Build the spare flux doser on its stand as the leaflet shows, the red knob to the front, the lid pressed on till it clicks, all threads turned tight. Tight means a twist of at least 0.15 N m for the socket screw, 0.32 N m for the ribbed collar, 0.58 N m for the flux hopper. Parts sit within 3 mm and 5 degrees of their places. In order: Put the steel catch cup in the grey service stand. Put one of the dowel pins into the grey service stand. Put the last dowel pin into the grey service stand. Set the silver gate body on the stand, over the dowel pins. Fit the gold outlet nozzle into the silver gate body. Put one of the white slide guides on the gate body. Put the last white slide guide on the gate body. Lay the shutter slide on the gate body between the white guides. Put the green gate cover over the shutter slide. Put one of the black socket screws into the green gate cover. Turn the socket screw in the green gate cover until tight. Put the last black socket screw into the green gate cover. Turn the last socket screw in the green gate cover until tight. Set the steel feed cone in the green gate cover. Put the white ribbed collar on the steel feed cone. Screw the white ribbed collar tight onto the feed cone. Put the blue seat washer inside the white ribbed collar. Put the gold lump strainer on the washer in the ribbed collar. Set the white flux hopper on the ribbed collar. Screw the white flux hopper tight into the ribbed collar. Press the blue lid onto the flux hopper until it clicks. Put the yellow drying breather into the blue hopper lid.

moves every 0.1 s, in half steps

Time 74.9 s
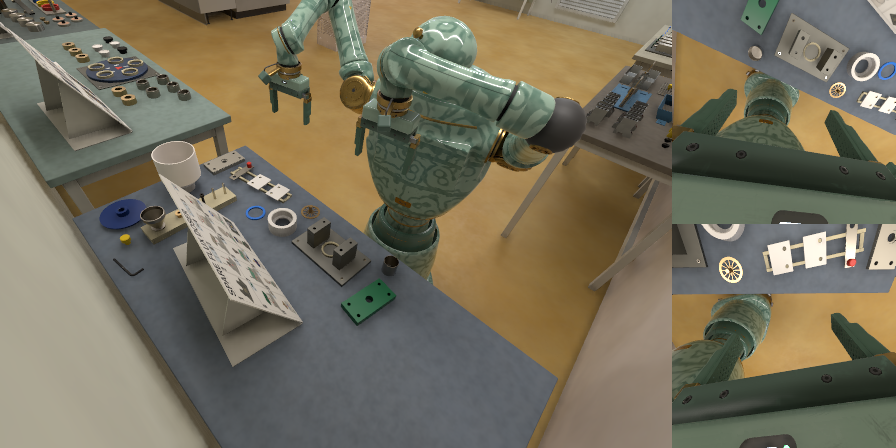C547 R475632485500600501415500553110e506559548 L535613405501600500415501553110e601569379

hold
R502494501 L501494503
R501480503e504480502 L503480504e505478509
R503464504499500502500e503460504 L503462504e509458518
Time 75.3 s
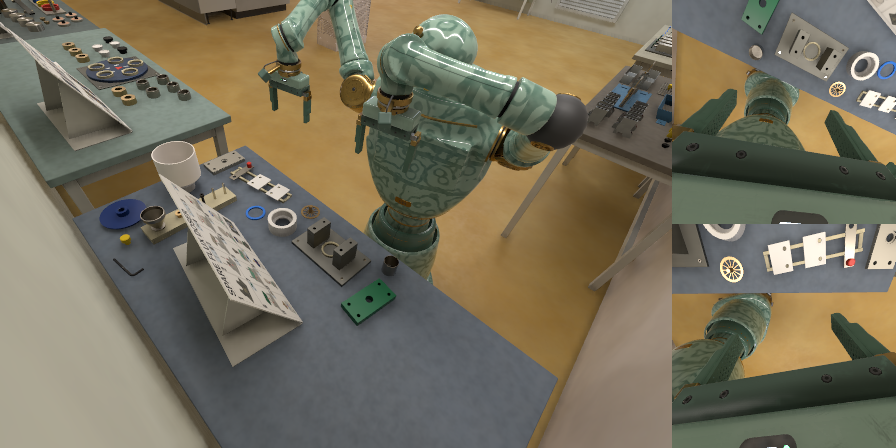C547 R475629485501600501415500553110e506558548 L535610405501600500415501553110e601567379

R503450504e503446504 L503448504497500501500e511444523
R503446504e504446502 L503444504e510446522
R500452500e500450500 L502452501e507452519
R498456499e497452501 L500456500e506456516
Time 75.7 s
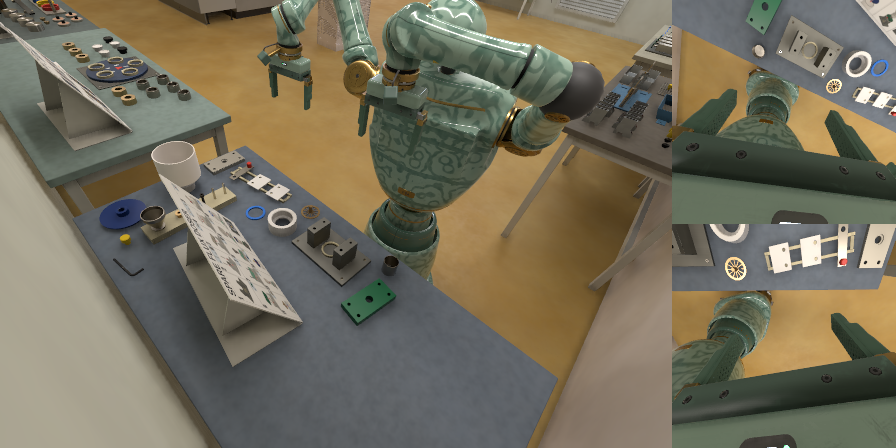C547 R475619486500600500415500553110e507547549 L535599406501600499415501553110e603556384

R500458500e495454502 L500460500e505458513
R502458501e495454502 L500458500e505458513
R501458498e493454501 L499458497e505456513
R499462497e489456499 L499464497e505458513
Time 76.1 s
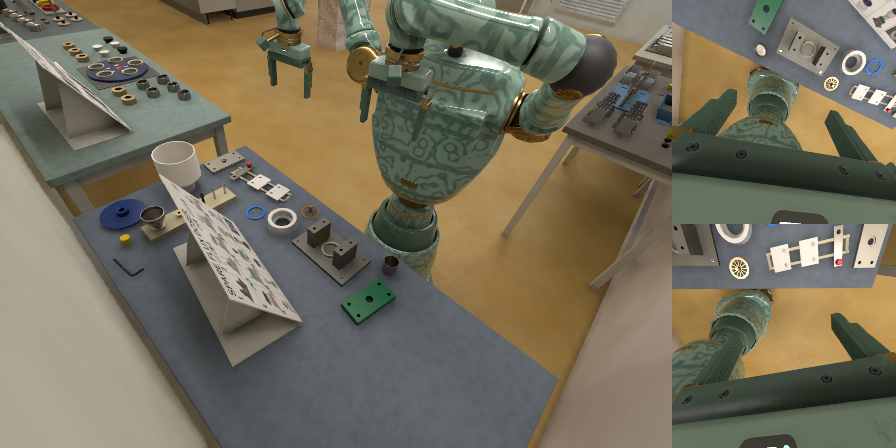C547 R475610486500600500415500553110e505537549 L535591406501600499415501553110e604547387

R499472497e485458500 L499474497502500501500e503464508
R500486500501500498500e487474499
R500496500
L501502498
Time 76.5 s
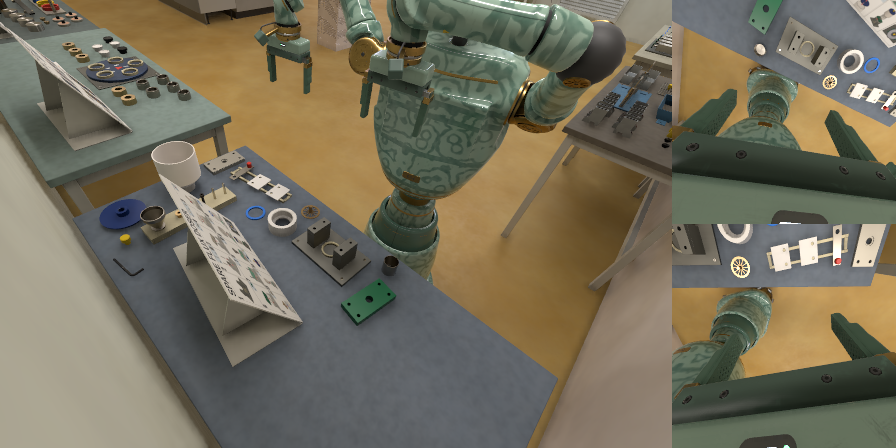C547 R475608485501600501415500553110e503532548 L535589405500600500415500553110e604542388

hold
R502498501
hold
hold
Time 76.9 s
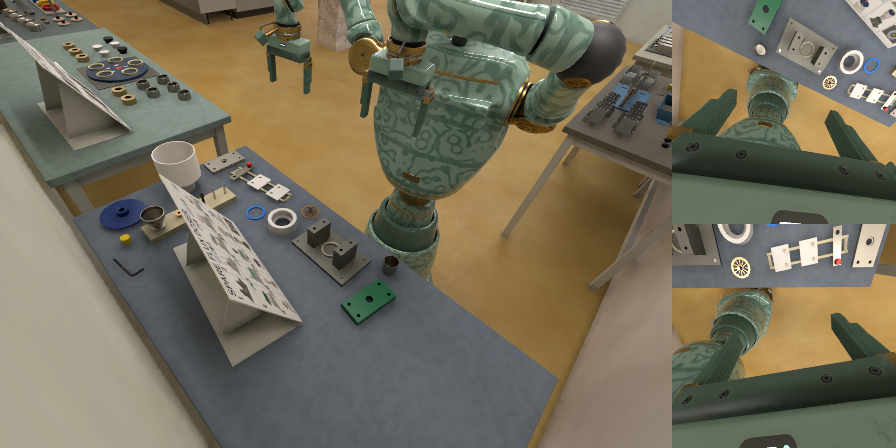C547 R475607485501600501415500553110e503532548 L535588405500600500415500553110e605542388

R497500501496502498500
R494500504491506496500e492522523
R491500505487510494500e484536534
R489502506485512491500e479548541
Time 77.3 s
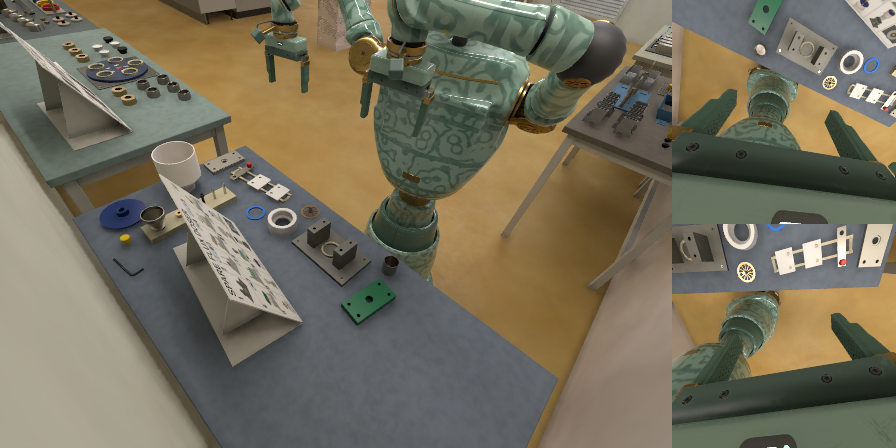C547 R474608486504600494418506557110e501536552 L535588405500600500415500553110e605542388

R486506502484514488500e472558542
R486510498480514486500e466572544
R485516493479514484500e460584543
R486520487478512481500e453596535
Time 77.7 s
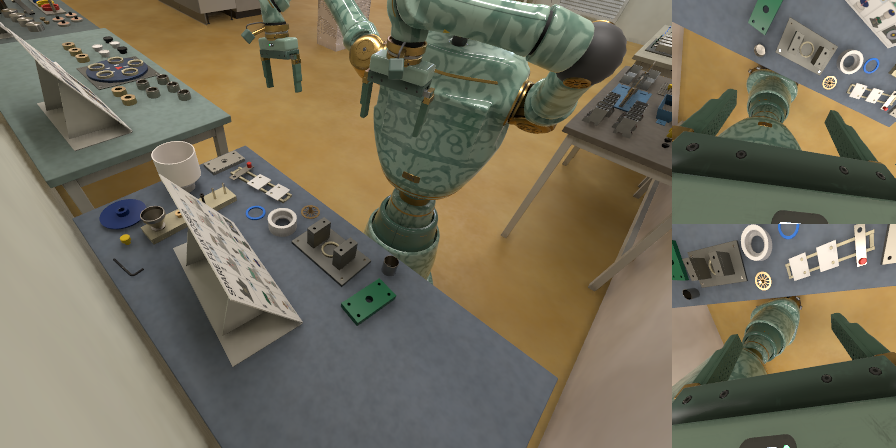C547 R470610485514597479426524562110e495550562 L535588405500600500415500553110e605542388

R489524477479508479500e446604521
R493526464482504478500e437608504
R499526451484500477500e432606486
R505524443488496479500e431596468 L500498500
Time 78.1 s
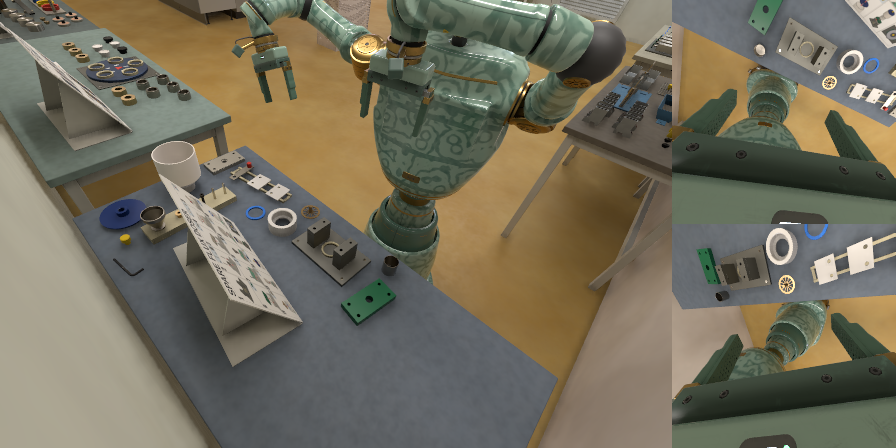C547 R469616477528590466433544560110e482572563 L535588405500600500415500553110e605542388

R511520434493492481500e429586449
R516514428500488487500e426574430
R520508428503484493500e433552422
R523502431509484500500
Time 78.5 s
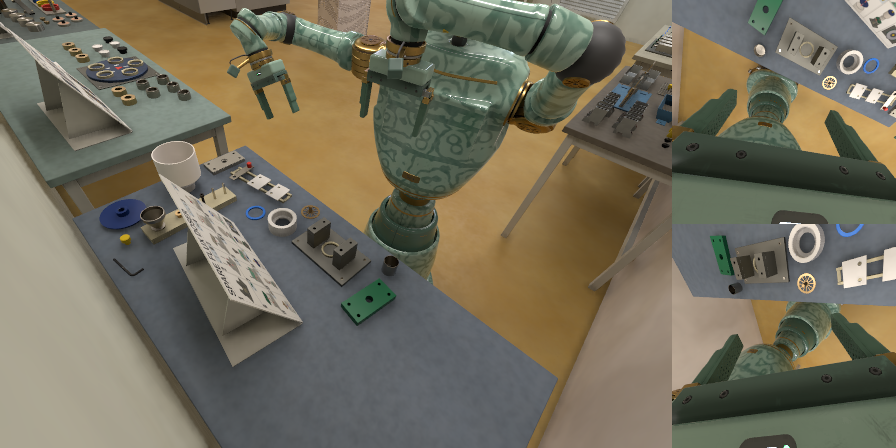C547 R472619462539587470431549553110e468587550 L534588405500600500415500553110e605542388

R523498436514484504500
R523492442515486511500e458492410 Le500500500
R518486447515488516500e466472416
R512478455516490523500e475456420 Le502498501
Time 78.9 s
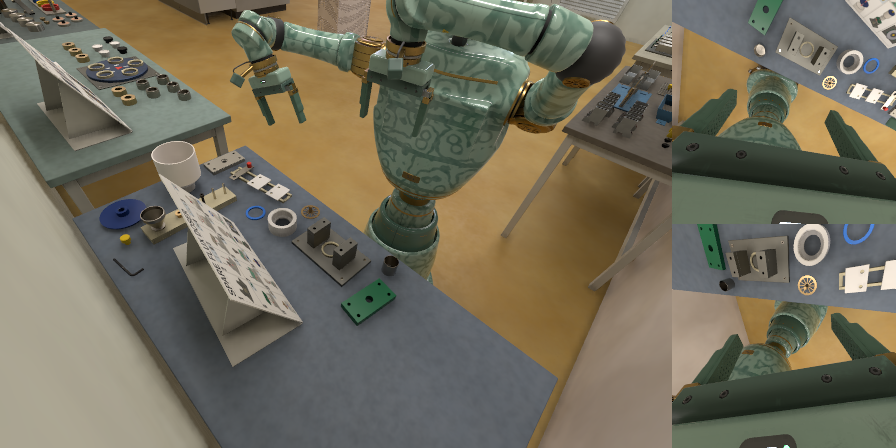C547 R476617450534593483423537551110e459587532 L534588405500600500415500553110e604542388

R507476461517492525500e484450424 Le504498502
R501474470516496527500e493448439
R497472474513498528500e499444445
R493474481511500527500e503450460
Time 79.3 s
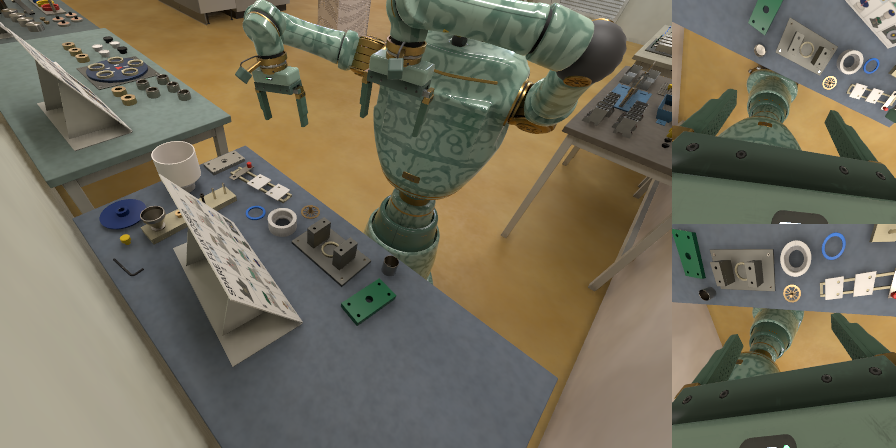C547 R476612444515599495416515552110e457576518 L534588405500600500415500553110e605542388

R493474486509500524500e507452466
R493478490507502519500e507464475
R494482493506502516500e507470481
R495488497504502511500e505480489
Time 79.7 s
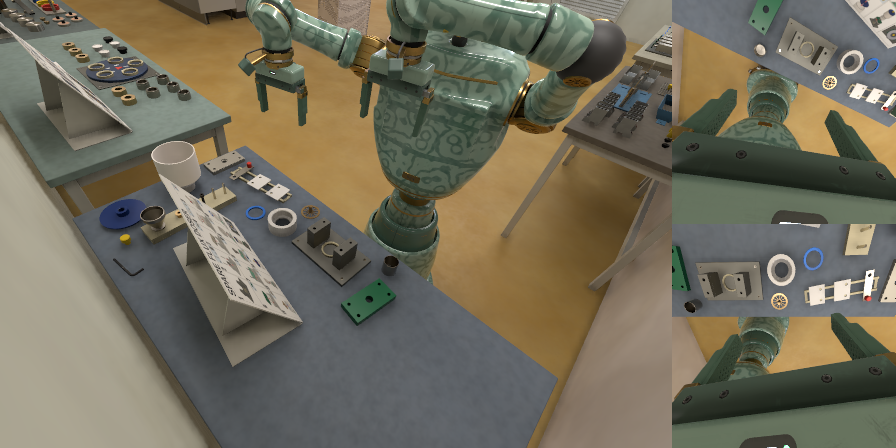C547 R474608442501600500415501553110e458568512 L534588405500600500415500553110e605542388

hold
R500498500499500502500
hold
hold
hold
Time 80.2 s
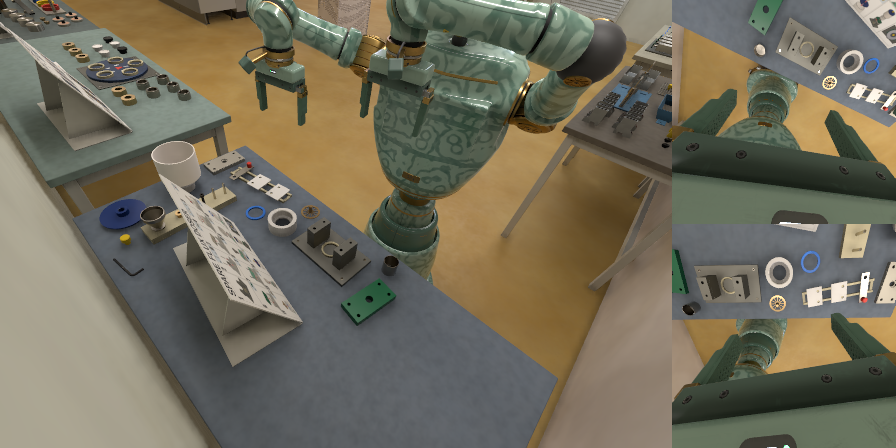C547 R474607442500600500415500553110e458566511 L535588405500600500415500553110e605542388

hold
E502500
E519503
E547508
E578513
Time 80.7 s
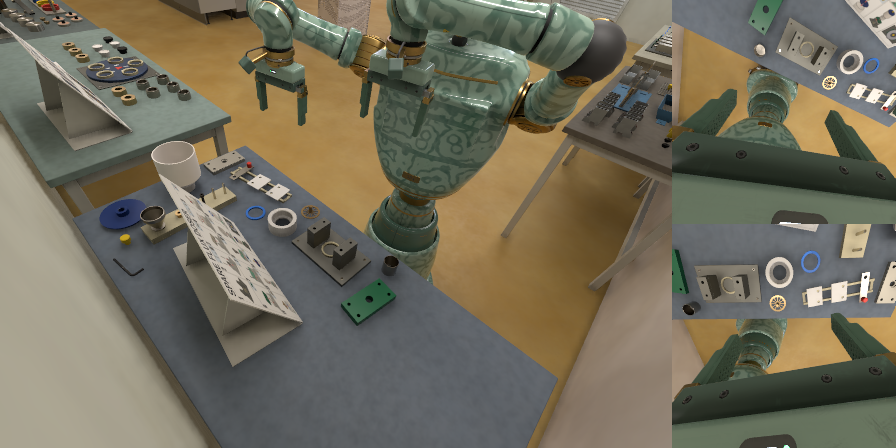C547 R474607442500600500415500553110e458566511 L534588405500600500415500553110e605542388

E597515
E595515
E571511
hold
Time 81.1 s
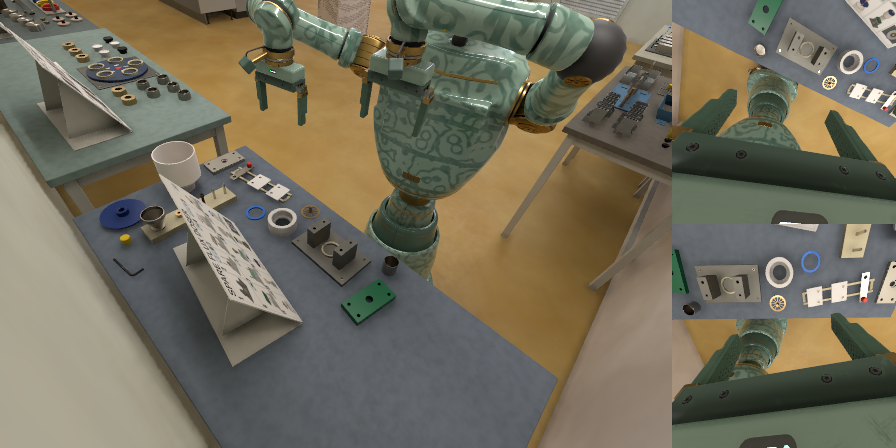C547 R474607442500600500415500553110e458566511 L534588405500600500415500553110e605542388

hold
hold
hold
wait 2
R504502499500500500460 L506502498500498500500
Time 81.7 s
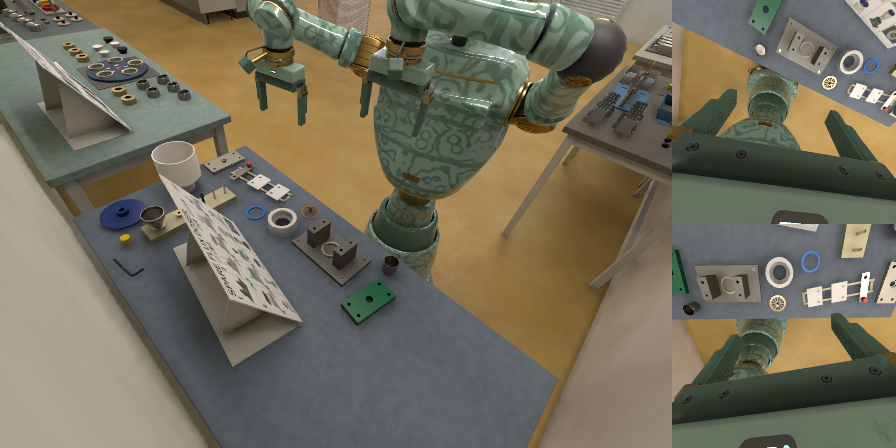C547 R474607442500600500415500553110e458566511 L534588405500600500415500553110e605542388

R527520486500496500460 L527510483500490500500
R552542469500492500460 L554520463500480500500
R575560453501486502484 L579528442500468500500
R585570447500482500500 L595534433500458500500
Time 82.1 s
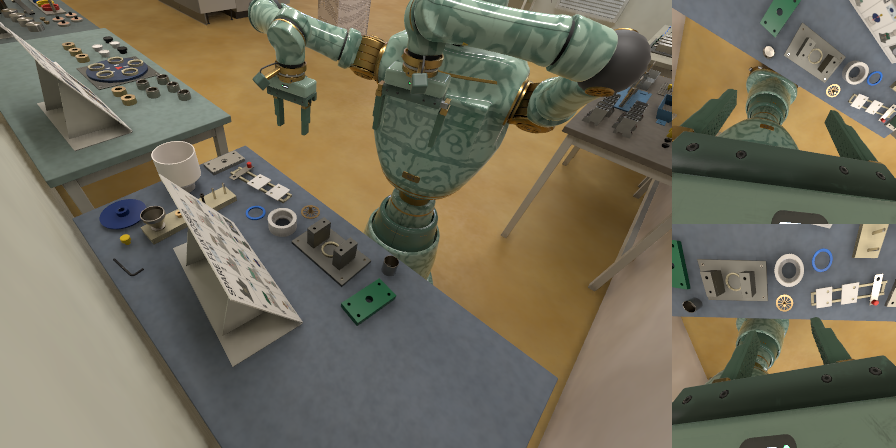C547 R481613438500600500413500550064e458567503 L542591400500600500410500545110e615544382

R591574445500480500500 L598536431499450498500
R594576446499478498500 L601538431500444497500
R593574444499476498500 L599536432500440497500
R591574445499476498500 L598536431500438500500
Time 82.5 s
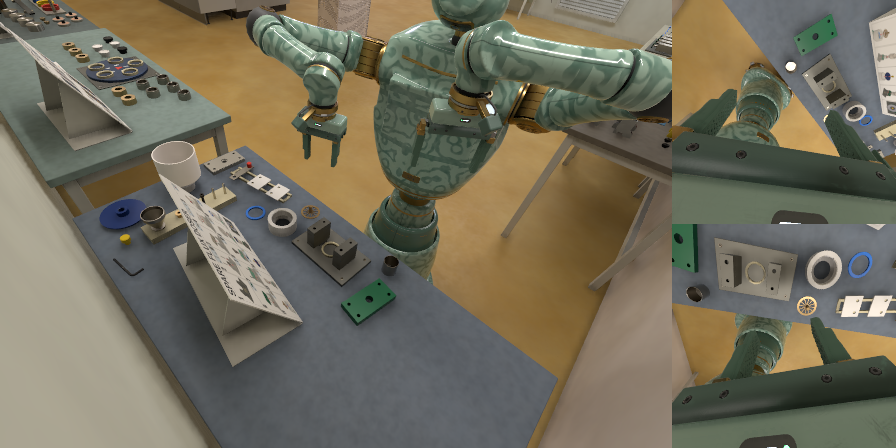C547 R502631425500600501406500535064e460571484 L564600384501600500400501504110e636550375

R593576444497474500500 L600538430499438498500
R595578443497474500500 L600538430499436498500
R592576443499474498500 L600536430499438498500
R592576443500474500500 L601536431499438498500
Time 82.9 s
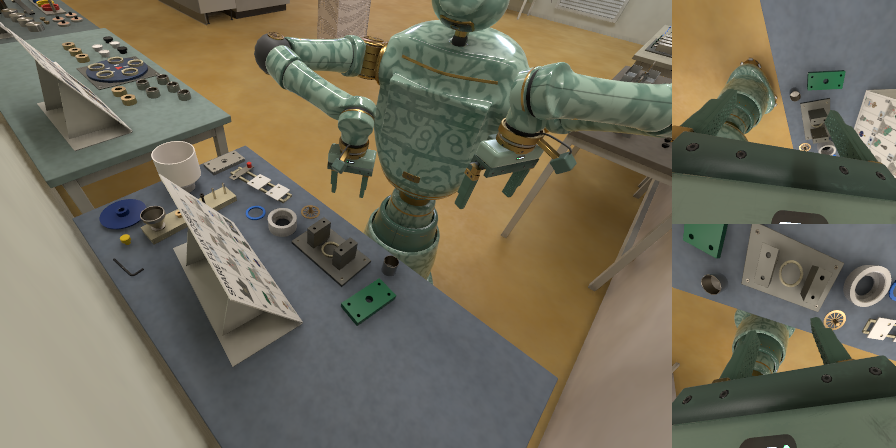C547 R519645415500600501402500519064e469579462 L582607371500600500406500465110e657558374

R591574445498476501500 L599536432499442498500
R593576444497476500500 L598536431499444498500
R589578445497478500500e574572431 L598536431499448498500
R585584447497478500500 L595534433499454498500
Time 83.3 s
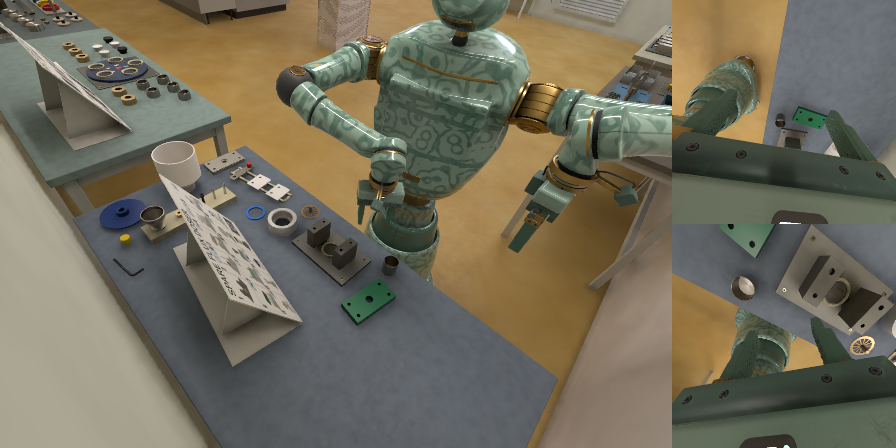C547 R540663402500600502400500500064e484592445 L605616355501600500432501427110e673568377

R579588452497480500500 L579528445499464498500
R566586459497484500500 L558520457499476498500
R543572474497488500500 L532510476499488498500
R521552487497492500500
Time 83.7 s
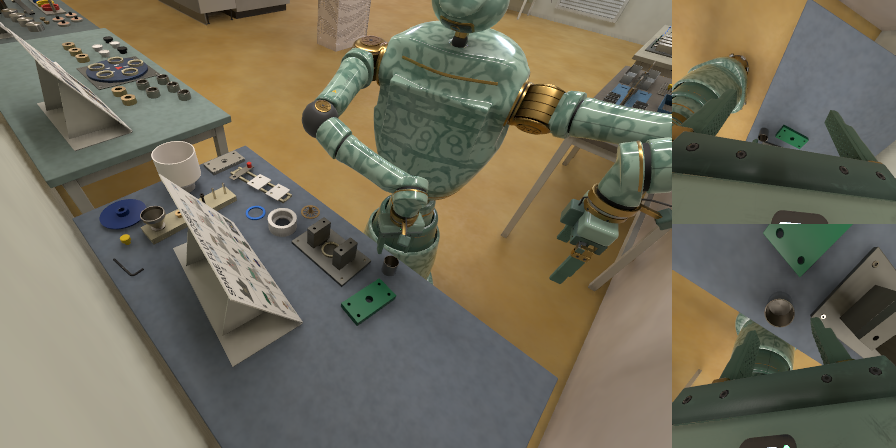C547 R554680393500600502401500488064e499606437 L618621346501600501447501416110e680573380

R505526494 L500498500
hold
R500500500
hold
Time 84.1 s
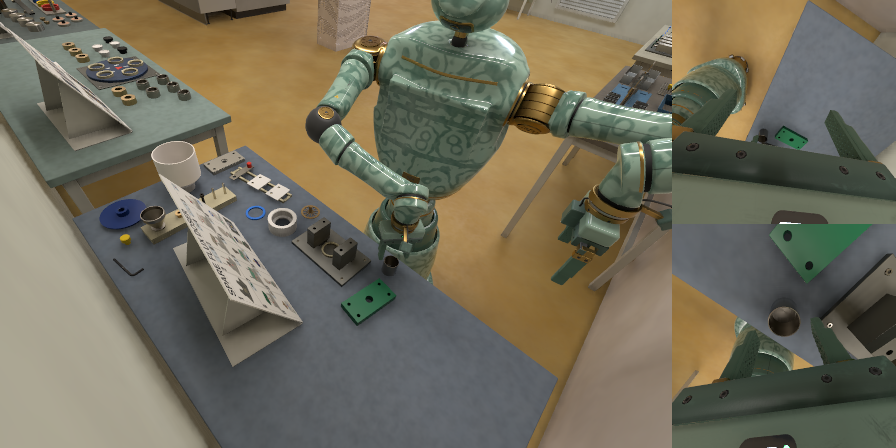C547 R554683393500600500401500487064e500608437 L618621346501600500447501416110e680573380

hold
hold
hold
L500498503
hold
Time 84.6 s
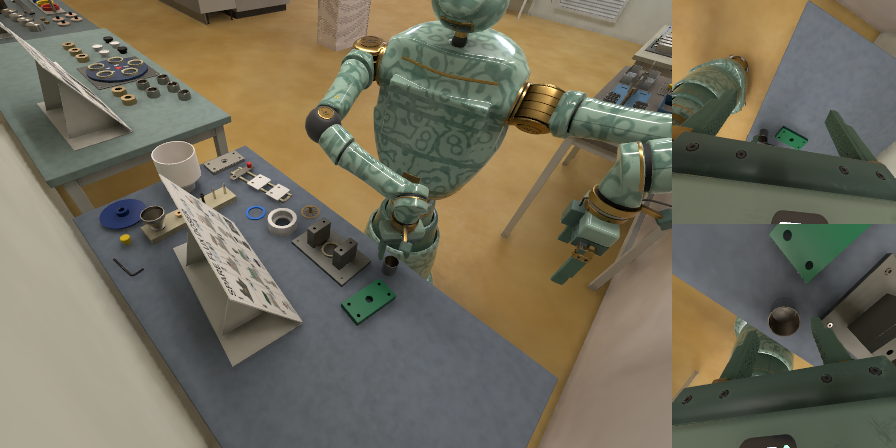C547 R554683393500600500401500487064e500608437 L618621346501600500446501416110e680573380

hold
hold
R502524499
R500548497
R500552497
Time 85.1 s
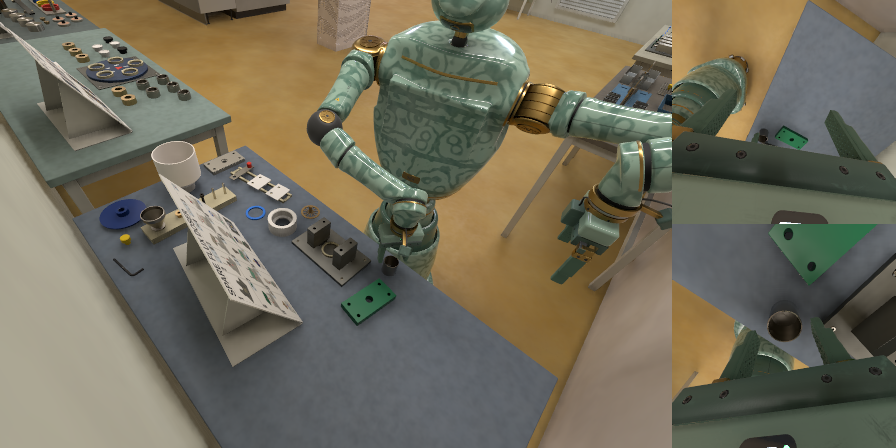C547 R554688392500600501401500487064e502612437 L618621346501600500446501416110e680573380

R500540500
R500520500
R501506502
hold
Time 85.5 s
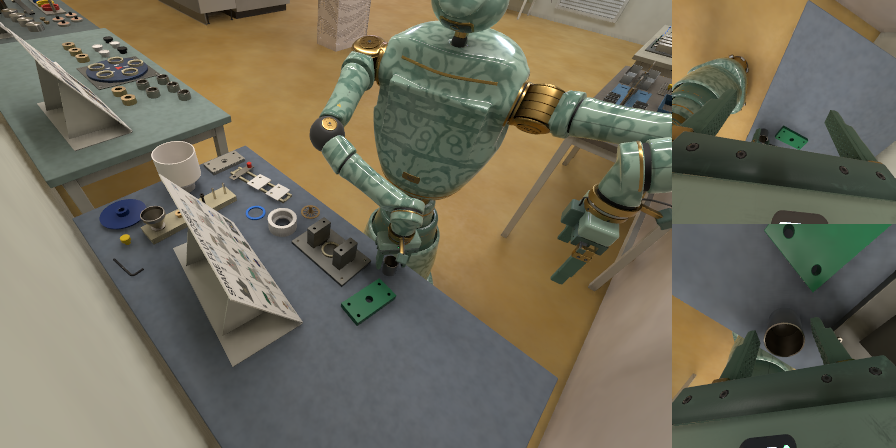C547 R555694392500600501401500487064e503615438 L618621346501600500446501416110e680573380

R498500501500500500460
R498500501500500500460
R500498500500500500460
R501498502500500500490
R500498500500500500490
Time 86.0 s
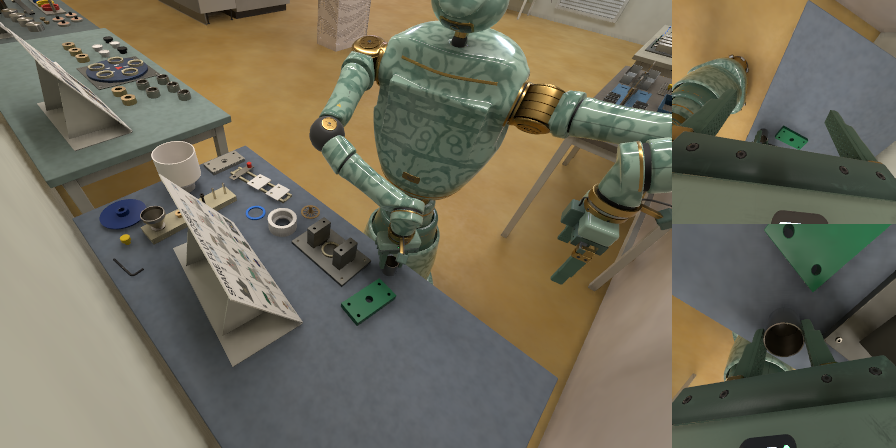C547 R554694392500600501401500487043e503615438 L618621346501600500446501416110e680573380

R500498500500500500490
hold
R501498502
hold
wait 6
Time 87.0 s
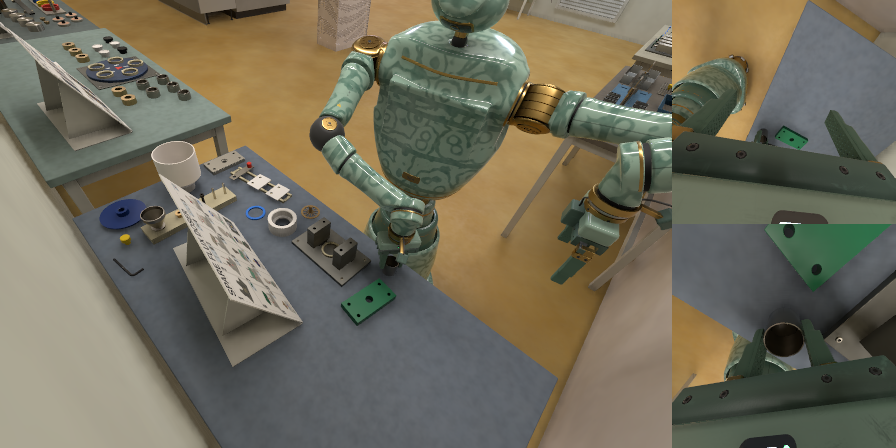C547 R554694392500600501401500487043e503615438 L618621346501600500446501416110e680573380

R498464501500498500500
R492430503500496500500
R477402509500494500500
R460392517500490500500
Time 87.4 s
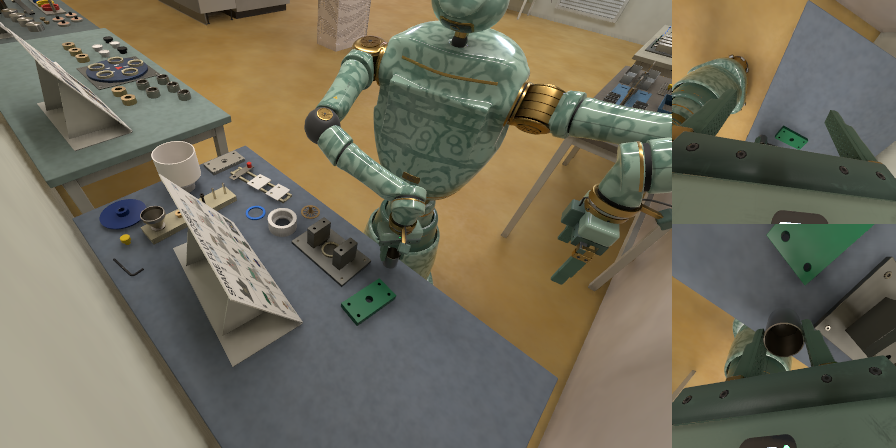C547 R552682393500600500401500484043e498608437 L618621346501600500446501416110e680573380

R435396523501488502500
R415410530503488500500
R403420534503486500500
R400426536503486500500
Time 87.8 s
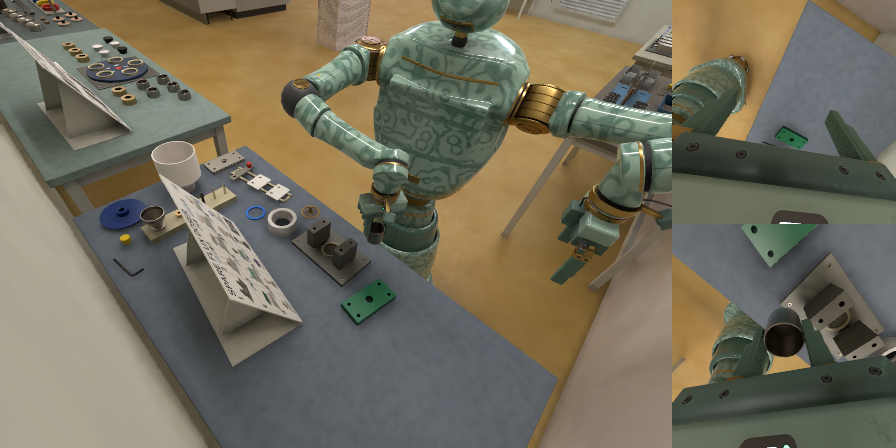C547 R536663398500600500403500475043e483595446 L618621346501600500446501416110e680573380

R403432536501486502500
R406442534501488502500
R421480528501488502500
R439528522502490499500
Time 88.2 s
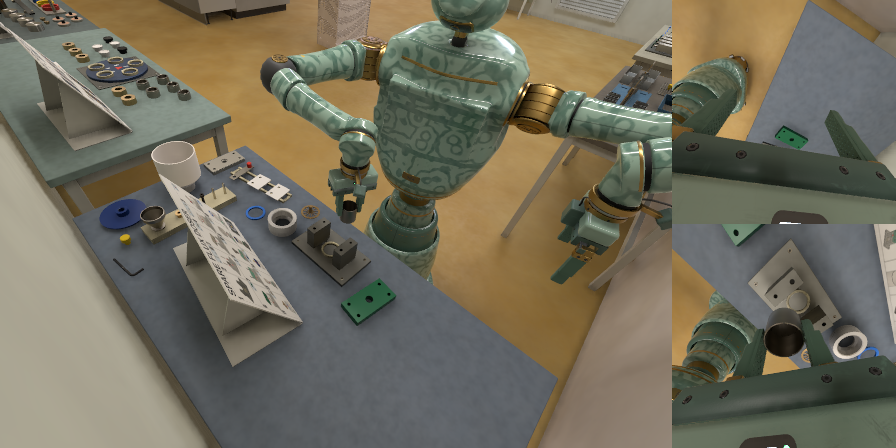C547 R518652404500600500406500467043e470588458 L618621346501600500446501416110e680573381

R457576516500490500500
R471606511500490500500
R483614507501490502500
R492606506500490500500
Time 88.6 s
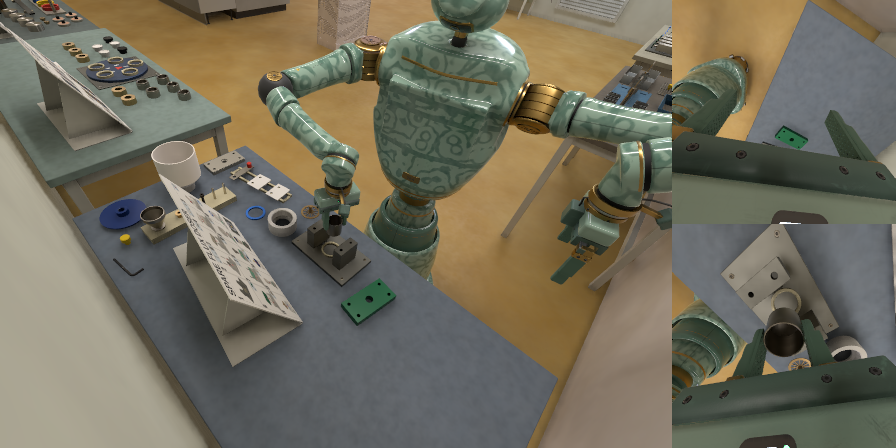C547 R511672407500600502408501460043e468602463 L618621346501600500446501416110e680573380

R500578503
R501552502498496501500
R500526500498498501500
hold
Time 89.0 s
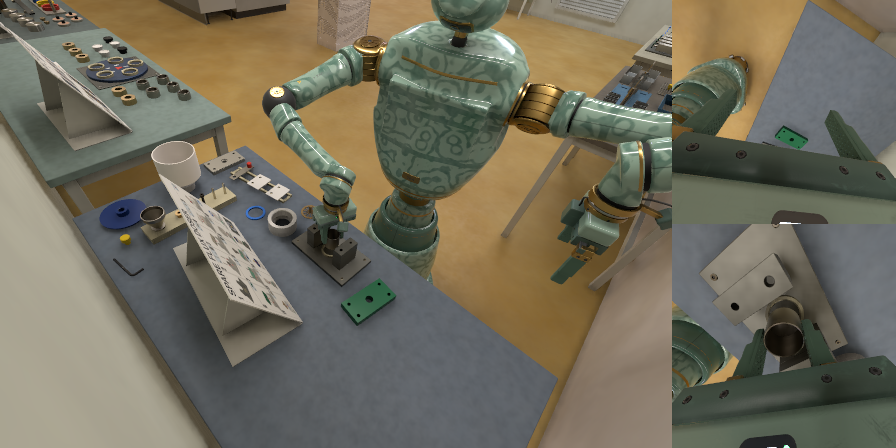C547 R511684407500600501410500457043e470610463 L618621346501600500446501416110e680573380

hold
hold
R500514500
R500528500
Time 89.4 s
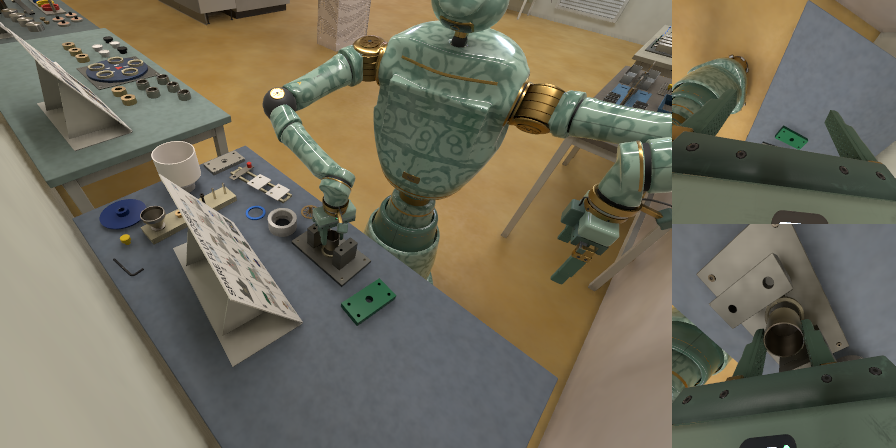C547 R511686407500600501410500457043e470611463 L618621346501600500446501416110e680573380

R500532500
R500524500
R500512503
hold
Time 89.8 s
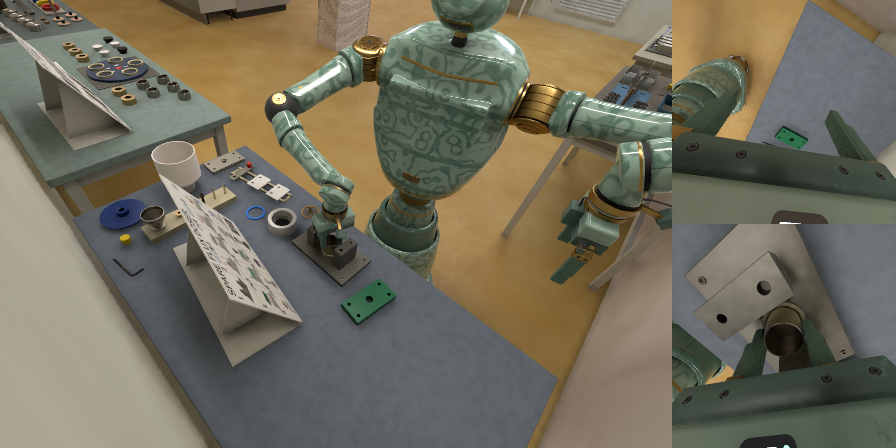C547 R511691407500600501410500457043e471614463 L618621346501600500446501416110e680573380

R501498502
hold
R501500502500500500513
hold
R500498500
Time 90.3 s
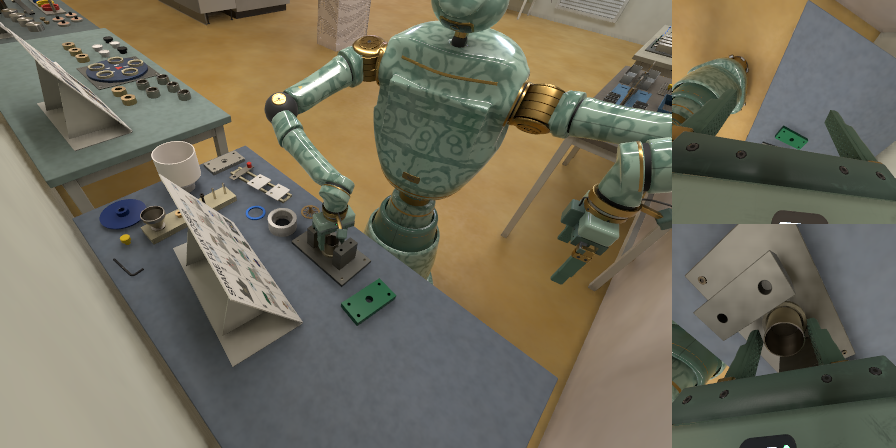C547 R511691407500600500410500457056e471614463 L618621346501600500446501416110e680573380

hold
R500494500
R501472502
R497446502
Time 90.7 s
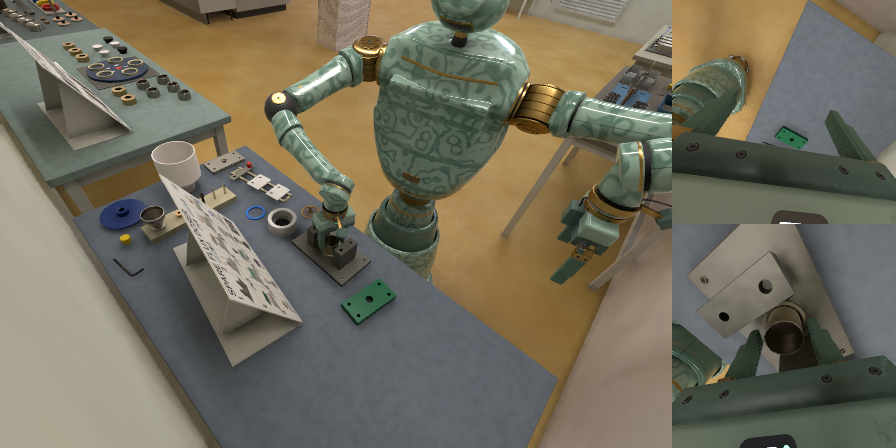C547 R511689407500600500410500457056e470613463 L618621346501600500446501416110e680573380

R484418509500502500500
R467408522
R440420539500504500500
R415446553
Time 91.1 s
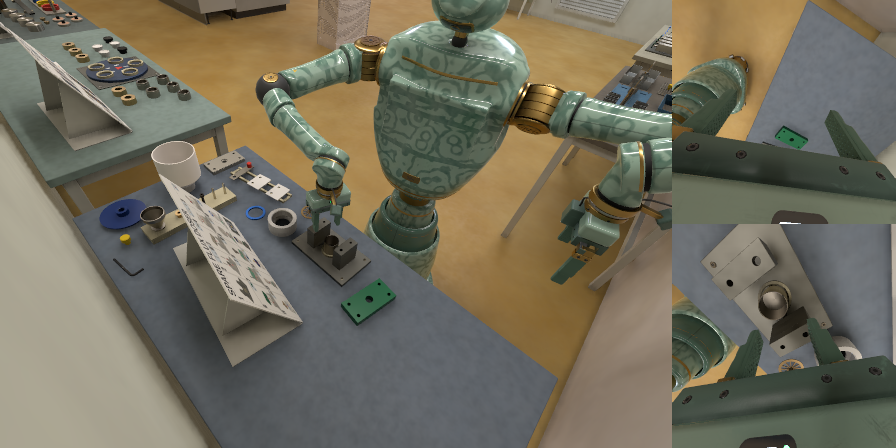C547 R506673410500600500409500458056e464602470 L618621346501600500446501416110e680573380

R399470562502504499500
R392486566503506500470
R394496568503506500500
R392500569501506502500
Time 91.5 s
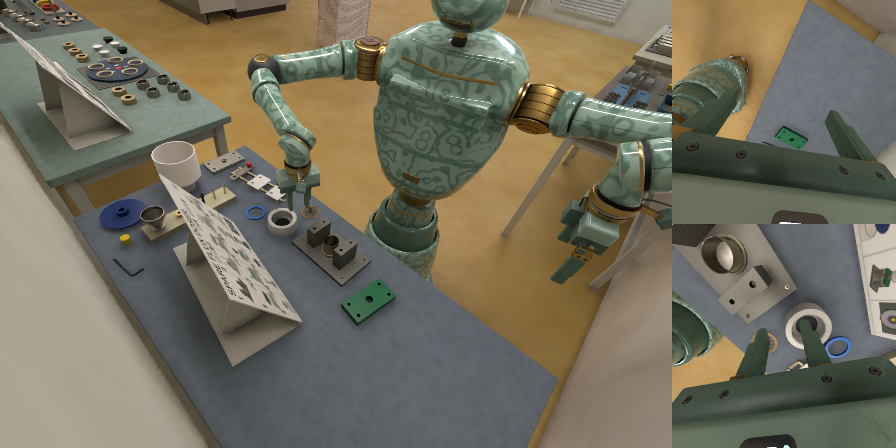C547 R485668422500600500408500461038e456599490 L618621346501600500446501416110e680573380

R392502566500506500500
R392502566500506500500
R392502566501506502500
R392502566501506502500
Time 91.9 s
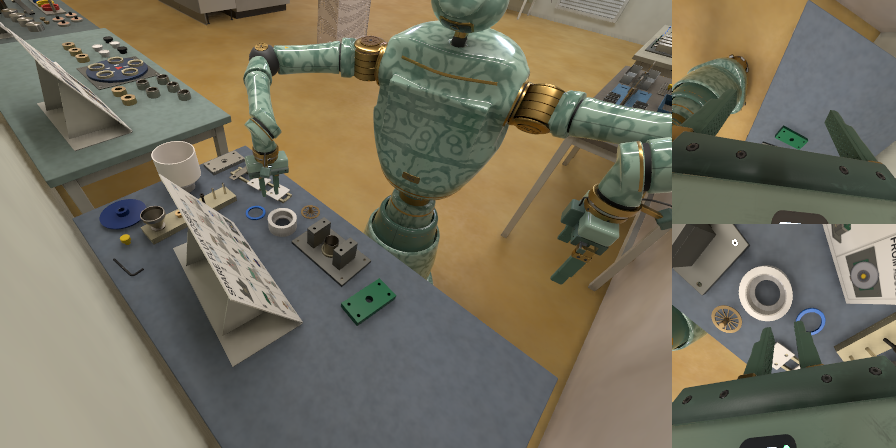C547 R460668438500600500406500465026e455598509 L618621346501600500446501416110e680573380

R395502567500506500500
R394502568500506500500
R392504566
R394510565501504502500
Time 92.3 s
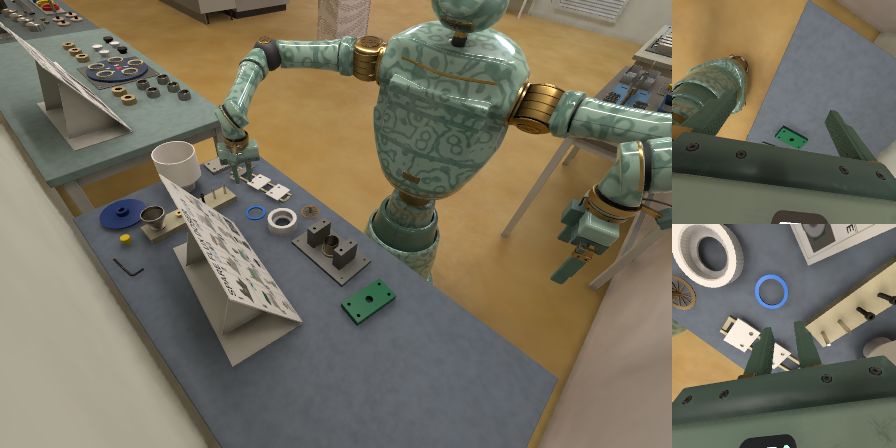C547 R441669450501600500405501469026e456598520 L618621346501600500446501416110e680573381

R403520561501504502500
R413532554500504503500
R442538535500504503500
R470536517
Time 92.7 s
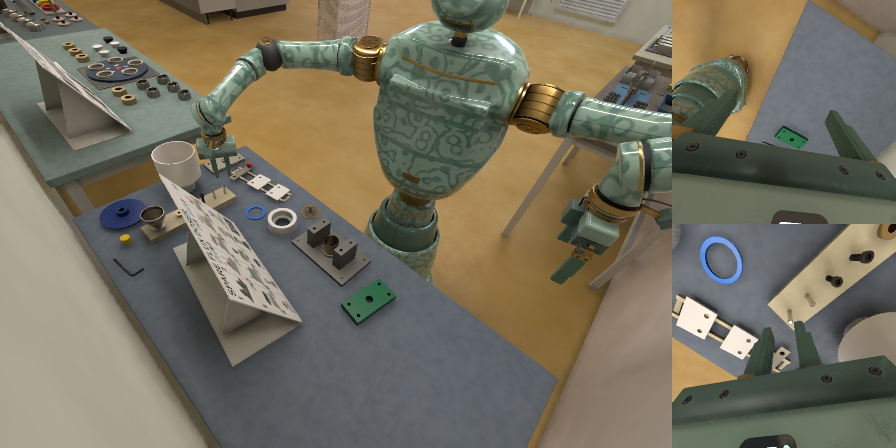C547 R421675462501600501404501471026e456599522 L617621346501600500446501416110e680573380

R491520504
hold
hold
R500518500
